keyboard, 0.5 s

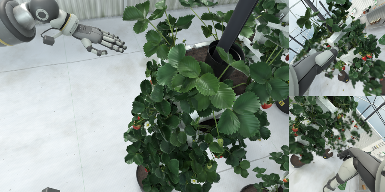R -18 517 26, 0 100 0, 96 0 29, 81, tips 13 -10 103, 18 89 104, 3 90 105, -11 90 102, -24 88 86. L -105 502 500, 22 97 -2, -97 22 -1, 36, tips 46 -76 57, 22 -121 81, 4 -128 85, -15 -122 82, -32 -104 71. Camera 644, 7 82 57, 100 -9 0

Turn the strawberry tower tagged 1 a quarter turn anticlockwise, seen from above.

R> d15 s50 L> d61 f5 w31 e7 l8 x1
